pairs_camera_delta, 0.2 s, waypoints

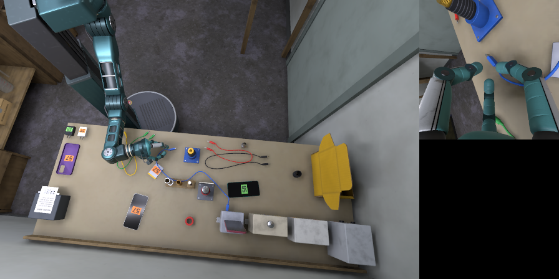R -232 47 1049, 70 2 72, -67 39 64, 26, tips 0 -21 153, 19 11 153, -18 11 153. Base. Camera 1072, 1 -30 -95

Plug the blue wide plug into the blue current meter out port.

position x=+17 y=+1 z=+16 rotation rx=+0.0 ry=+0.5 rz=-0.1 grip=-1 thumb thumb_x=+0 thumb_y=-1 thumb_z=+0 index index_x=+0 index_y=+1 index_z=+0 middle middle_x=+0 middle_y=+0 middle_z=+0 | base forward=+0 left=+0 turn_left=+0.0
